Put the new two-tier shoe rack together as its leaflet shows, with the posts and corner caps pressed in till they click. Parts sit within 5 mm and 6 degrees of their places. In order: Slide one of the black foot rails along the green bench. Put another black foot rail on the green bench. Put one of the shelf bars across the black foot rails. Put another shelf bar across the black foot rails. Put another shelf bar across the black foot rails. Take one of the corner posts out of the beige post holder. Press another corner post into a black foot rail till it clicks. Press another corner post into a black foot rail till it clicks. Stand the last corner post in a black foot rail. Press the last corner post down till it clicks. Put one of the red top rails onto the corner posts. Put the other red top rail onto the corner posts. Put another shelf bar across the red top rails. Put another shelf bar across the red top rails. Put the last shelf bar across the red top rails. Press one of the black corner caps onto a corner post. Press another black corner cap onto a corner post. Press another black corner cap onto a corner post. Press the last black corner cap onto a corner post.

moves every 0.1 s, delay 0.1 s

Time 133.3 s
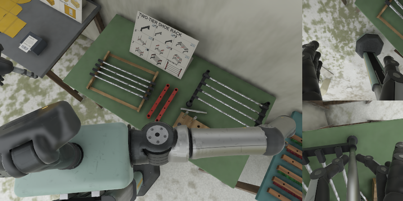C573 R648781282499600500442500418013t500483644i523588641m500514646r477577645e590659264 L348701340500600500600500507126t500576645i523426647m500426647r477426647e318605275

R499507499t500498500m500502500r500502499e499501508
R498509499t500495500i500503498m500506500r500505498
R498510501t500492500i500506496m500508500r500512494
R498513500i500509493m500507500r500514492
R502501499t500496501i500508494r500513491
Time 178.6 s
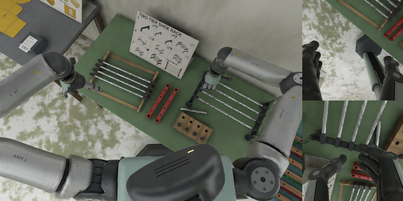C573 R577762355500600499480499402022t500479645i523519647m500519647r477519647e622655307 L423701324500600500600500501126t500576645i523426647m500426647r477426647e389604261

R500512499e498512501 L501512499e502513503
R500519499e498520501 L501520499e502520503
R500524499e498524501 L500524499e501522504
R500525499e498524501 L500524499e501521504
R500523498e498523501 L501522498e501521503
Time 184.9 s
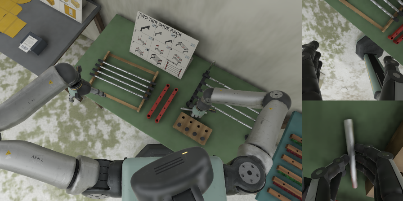C573 R568807326501600508479508402009t500485644i523512647m500512647r477512647e624691303 L423719324500600500600500501126t500576645i523426647m500426647r477426647e389621261

Rt500508497i500495498m500496498r500496498
R500499499499500500500t500501500i500500499m500500499r500499500
R500499499496500501500t500499500i500501500m500501500r500501500e494496505
R500501500493499501500i500501500e493497506
R501502501494499501500t500500499i500501500m500501500r500501500
R501502499t500499500i500501500m500501500r500502500
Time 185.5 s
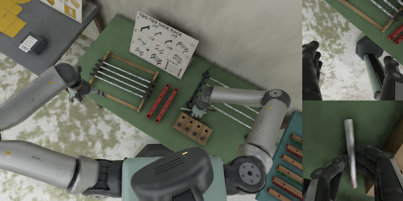C573 R568807326500600502480502402013t500483645i523513647m500513647r477513647e623690305 L423719324500600500600500501126t500576645i523426647m500426647r477426647e389621261

Rt500498500i500502500m500502500r500503500
Rt500498500m500502500
Rt500499500i500499500m500496500r500496500
R501501499i500499500
Rt500499501i500501500m500495500r500495500
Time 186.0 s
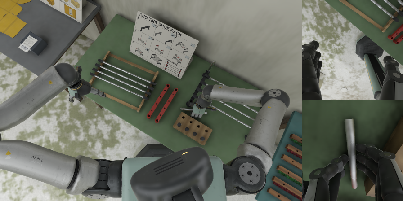C573 R568808326499600500480500402015t500482644i523515646m500515647r477515647e623690305 L423719324500600500600500501126t500576645i523426647m500426647r477426647e389621261

Ri500501500m500499500r500495500 L501499499
Rt500502499i500498499m500498499r500498499
Rt500509497i500494498m500495498r500496498
Rt500515494i500491497m500492497r500493497
Rt500516494m500491497r500492497
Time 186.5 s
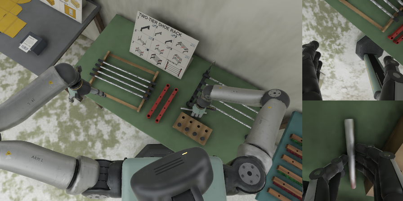C573 R568808326499600500481500402011t500483644i523513646m500512646r477511646e623690305 L423719324500600500600500501126t500576645i523426647m500426647r477426647e389621261

Ri500493498r500492497
hold
hold
hold
R501500498502500499500
R501499498503501499500
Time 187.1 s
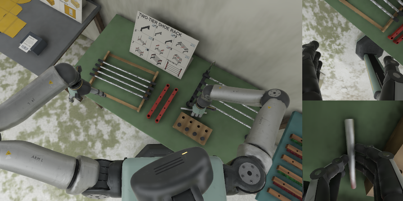C573 R568808326499600500480500402010t500484644i523512646m500512646r477511646e623690305 L423719324500600500600500501126t500576645i523426647m500426647r477426647e389621261

R501498498503501500500
R501497498503500500500
R501496498503500499500
R500496499503500499500
R500496499503500499500
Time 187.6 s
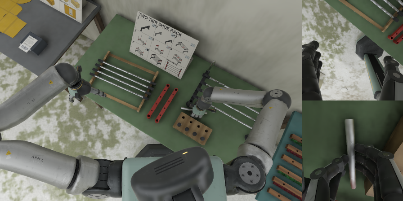C573 R568807325501600506480506402010t500484644i523512646m500512647r477511646e624690304 L423719324500600500600500501126t500576645i523426647m500426647r477426647e389621261

R500495498
R500492497502500500500
R501488498
R501485497i500492497m500491496
R500483498
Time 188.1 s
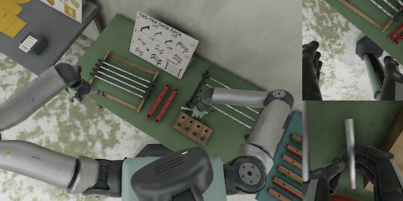C573 R568802325501600509480509403010t500484644i523512646m500512647r477511646e625688303 L423719324500600500600500501126t500576645i523426647m500426647r477426647e389621261

R499482498
R500482498499500500500
R500479499498500500500
R500476499497500500500
R500474499496500501500
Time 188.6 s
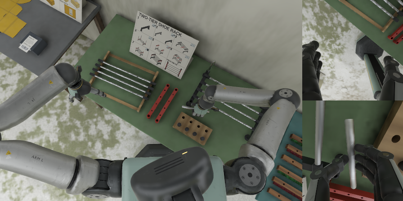C573 R568792324501600507480507402010t500484644i523512646m500511646r477511646e627683303 L423719324500600500600500501126t500576645i523426647m500426647r477426647e389621261

R500475499496500501500e503483500
R501476500496500500500
R501480500497500500500
R500488499498500500500
hold
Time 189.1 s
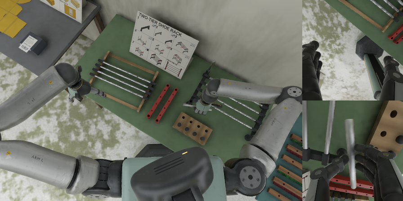C573 R568780324500600501480501402010t500484644i523512646m500511646r477511646e629675302 L423719324500600500600500501126t500576645i523426647m500426647r477426647e389621261

hold
hold
hold
R502499503500496501500
R503499506500493501500
R504499507500492500500
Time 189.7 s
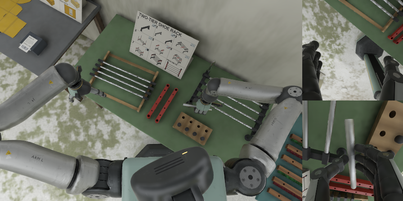C573 R568780325499600500484500401010t500484644i523512646m500511646r477511646e629674302 L423719324500600500600500501126t500576645i523426647m500426647r477426647e389621261

R504500507500491500500
R504500508500491500500
R504499507500491500500
R503499507501491500500
R503499507501491500500
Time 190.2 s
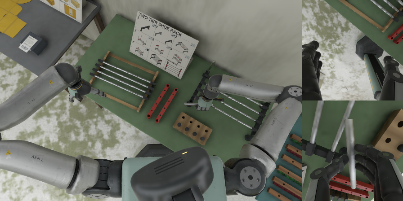C573 R570780330500600500500500400010t500484644i523512646m500511646r477511646e629673302 L423719324500600500600500501126t500576645i523426647m500426647r477426647e389621261

R504499508500491500500
R504499507500491500500
R504499507500491500500
R504499507500491500500
R504500507500491500500
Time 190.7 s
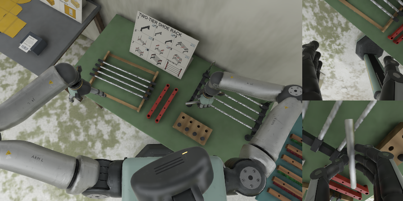C573 R572780334500600500516500401010t500484644i523512646m500511646r477511646e628673303 L423719324500600500600500501126t500576645i523426647m500426647r477426647e389621261

R504500507500491500500
R503499507500491500500
R503499507500491500500
R504499508500491500500e497495504
R504499507501491500500
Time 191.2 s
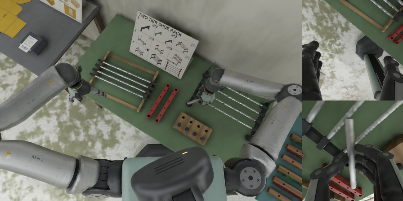C573 R574780338500600500533500405010t500484644i523512646m500511646r477511646e627672303 L423719324500600500600500501126t500576645i523426647m500426647r477426647e389621261

R504499507501491500500
R504500507500491500500
R503499507500491501500
R504499507500491500500
R504499507500491500500
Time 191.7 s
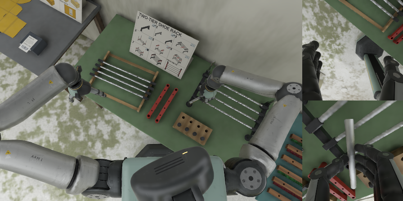C573 R576780342500600500549500413010t500484644i523512646m500511646r477511646e626670304 L423719324500600500600500501126t500576645i523426647m500426647r477426647e389621261

R503499507500491500500
R503499508500491500500
R504499508500491500500
R504499507500491500500i500491496m500492497
R504499507500491500500
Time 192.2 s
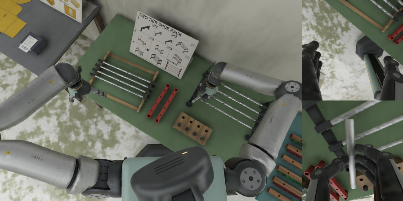C573 R578780347500600500564500423010t500484644i523512646m500511646r477511646e625669306 L423719324500600500600500501126t500576645i523426647m500426647r477426647e389621261

R504499507501491500500
R504499507501491500500
R504499507500491500500
R503499507500491500500
R503499506500492500500
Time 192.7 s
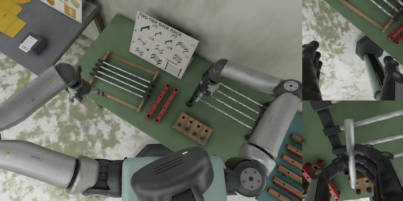C573 R580780351500600500575500434010t500483644i523512646m500511646r477511646e623669306 L423719324500600500600500501126t500576645i523426647m500426647r477426647e389621261

R503499505500493500500
R502499503500496500500
hold
hold
hold
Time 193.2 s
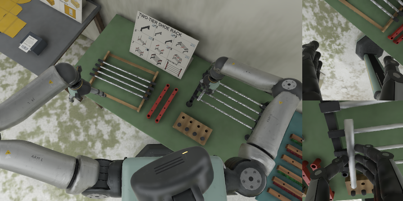C573 R581780354500600500582500442010t500483644i523512646m500511646r477511646e622668307 L423719324500600500600500501126t500576645i523426647m500426647r477426647e389621261

B497500502
B488500507
B475499514
B462498522
B451497529
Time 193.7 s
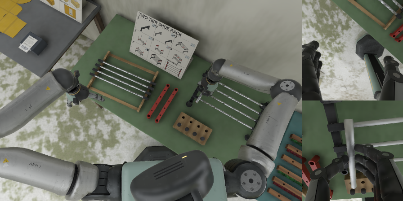C573 R577780350500600499583500445010t500483644i523512646m500511646r477511646e621668304 L420719315500600499600500504126t500576645i523426647m500426647r477426647e388621253

B444497533
B440497535
B437496537
B439496536
B442496534
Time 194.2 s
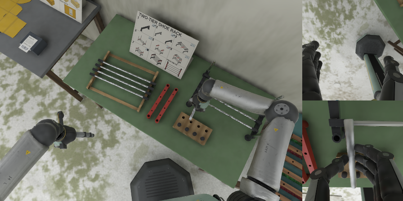C573 R561780322500600500590500457010t500483644i523512646m500511646r477511646e611668283 L411719264500600500598500518126t500576645i523426647m500426647r477426647e389621197

B450497530
B459498525
B471499518
B483499510
hold
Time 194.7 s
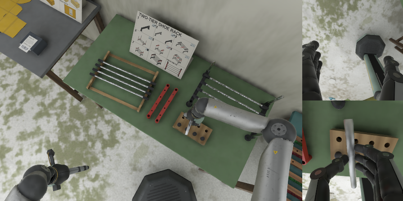C573 R555779305500600500593500464010t500483644i523512646m500511646r477511646e606668272 L409718236500600500597500526126t500576645i523426647m500426647r477426647e392621170

hold
hold
hold
hold
hold
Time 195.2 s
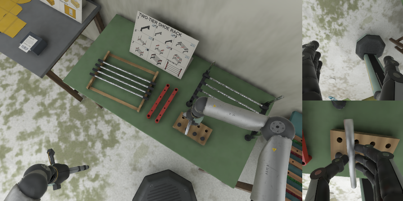C573 R554780306500600500593500464010t500483644i523512646m500511646r477511646e607668271 L409719237500600500597500526126t500576645i523426647m500426647r477426647e392621167

hold
hold
hold
hold
R501496501505500499500
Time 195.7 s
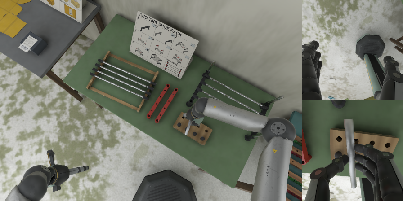C573 R554780306500600500593500464010t500483644i523512646m500511646r477511646e607668271 L409719237500600500597500526126t500576645i523426647m500426647r477426647e392621167

R502493504510499498500
R502491507514498497500
R502490509516498496500
R502490510517499496500
R502491510518499496500
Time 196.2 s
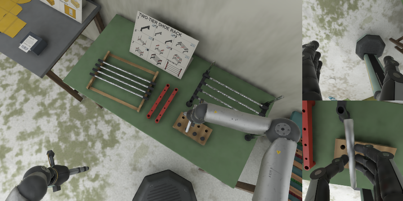C573 R555776310505597522594502467010t500483644i523512646m500511646r477511646e608666270 L409719236500600500597500526126t500576645i523426647m500426647r477426647e392621167

R501491509518498496500e498502501
R501491509517498496500e499509502
R502491509517499495500
R502492510518499495500
R501493510518498495500
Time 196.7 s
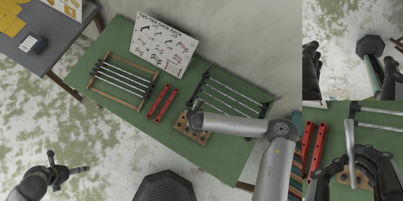C573 R556771317512584552595504470010t500483644i523512646m500511646r477511646e608667270 L409719237500600500597500526126t500576645i523426647m500426647r477426647e392621167

R502493510517498495500e491511504
R501493509517499496500e493518503
R502494509518499496500e489517504
R503494510518499495500e483515505
R502493511518499495500e483518504
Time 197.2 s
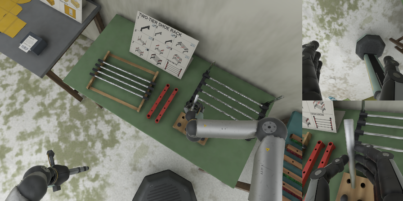C573 R557767323517561577596505474010t500483644i523512646m500511646r477511646e603673272 L409719237500600500597500526126t500576645i523426647m500426647r477426647e392621167

R501494510517499495500e488526501
R501494510517499495500e494533498
R501495510518499495500e499539494
R502494510518499495500e501533493
R503494509518499495500e497521496
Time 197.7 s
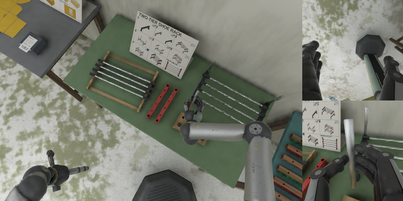C573 R558764330521532592597503477010t500483644i523512646m500511646r477511646e599688272 L409719237500600500597500526126t500576645i523426647m500426647r477426647e392621167

R502494509518499495500e490511500
R501498509517499495500e482507502
R501501509514499496500
R501508506509500497500
R501513502505500499500
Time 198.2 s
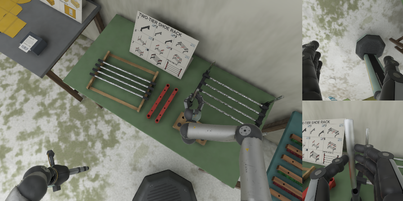C573 R559763336522501598598500478010t500483644i523512646m500511646r477511646e592697271 L409719237500600500597500526126t500576645i523426647m500426647r477426647e393621167

R501510499
hold
hold
hold
hold
R501501498
